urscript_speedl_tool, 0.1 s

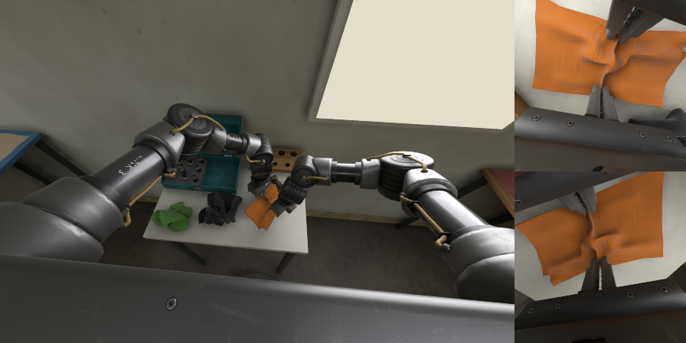R 87 726 321, -13 98 14, 70 0 71, 6. L 21 728 386, 5 100 -5, -68 0 -73, 3. Base. Head 5 55. Camera 742, 0 82 57, 100 0 0

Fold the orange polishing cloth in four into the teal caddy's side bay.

speedl(in_tool([0.000, 0.000, 0.000, 0.00, 0.00, 0.00]), a=5) # right
rq_move(239) # right
speedl(in_tool([0.000, 0.000, 0.000, 0.00, 0.00, 0.00]), a=5) # left
rq_move(255) # left
set_base([0.000, 0.000, 0.00])
set_head([0.00, 0.00])
